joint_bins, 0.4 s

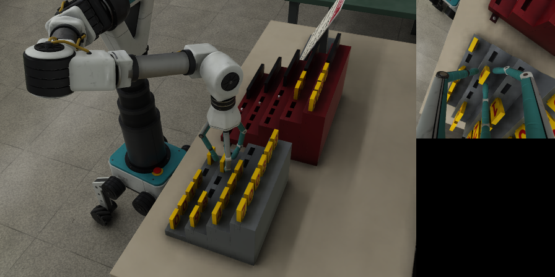R joints 123 52 -121 120 100 -75 53, 542 -237 878, 0 0 -100, 99 15 0, 40, tips 0 -26 200, 23 13 200, -23 13 200. Torso joints 271. Base. Camera 985 -941 1772, -41 59 -70, 85 53 -5

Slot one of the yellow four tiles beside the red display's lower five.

128 128 128 128 128 128 128 39 128 132 129 122 125 128 134 125 128 128 128 128 128
